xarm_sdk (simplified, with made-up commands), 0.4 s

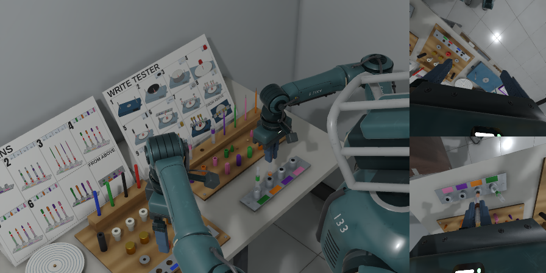R 333 -363 982, 1 0 -100, 50 87 0, 10. L 452 110 1203, 0 0 -100, 0 100 0, 110. Base. Camera 144 819 2134, 23 -71 -67, -96 -27 -4
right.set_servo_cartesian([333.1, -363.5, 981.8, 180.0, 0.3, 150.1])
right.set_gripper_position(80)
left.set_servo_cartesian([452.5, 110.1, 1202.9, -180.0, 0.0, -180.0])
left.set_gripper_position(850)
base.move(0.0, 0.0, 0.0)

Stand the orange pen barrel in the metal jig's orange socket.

right.set_servo_cartesian([333.4, -362.8, 958.0, 179.9, 0.4, 150.1])
right.set_gripper_position(57)
left.set_servo_cartesian([452.7, 110.3, 1203.1, -180.0, 0.0, -180.0])
